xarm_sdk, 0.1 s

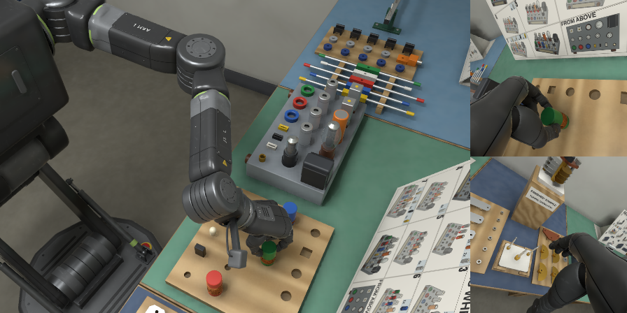R 444 -353 247, 0 0 -100, 98 -19 0, 96, tips 15 -12 123, 21 106 124, 4 106 125, -13 107 122, -28 104 102. L 611 107 47, 0 0 -100, -68 -73 0, 12, tips 15 -27 124, 15 -65 125, 7 -44 65, -10 -41 58, -21 -40 53. Base. Camera 773 -259 807, -35 54 -77, 84 54 -1
right.set_servo_cartesian([443.7, -353.4, 247.2, -180.0, -0.2, 78.8])
right.set_gripper_position(850)
right.move_thumb(15.0, -12.0, 123.1)
right.move_index(21.1, 105.6, 124.2)
right.move_middle(3.9, 106.2, 125.3)
right.move_ring(-12.6, 106.7, 121.6)
right.move_little(-28.2, 104.4, 102.2)
left.set_servo_cartesian([611.4, 107.4, 47.3, 179.9, 0.1, -43.2])
left.set_gripper_position(109)
left.move_thumb(15.4, -27.3, 124.0)
left.move_index(15.1, -65.4, 125.0)
left.move_middle(6.6, -44.0, 65.4)
left.move_ring(-9.7, -41.0, 58.1)
left.move_little(-20.8, -39.7, 52.7)
base.move(0.0, 0.0, 0.0)

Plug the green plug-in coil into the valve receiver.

right.set_servo_cartesian([443.8, -353.2, 247.2, -180.0, -0.1, 78.8])
left.set_servo_cartesian([611.9, 107.3, 58.2, 179.9, 0.1, -43.2])
left.set_gripper_position(0)
left.move_thumb(17.2, -47.6, 117.0)
left.move_index(18.4, -44.8, 118.1)
left.move_middle(6.6, -44.0, 63.5)
left.move_ring(-9.7, -42.0, 56.1)
left.move_little(-20.8, -40.8, 51.7)
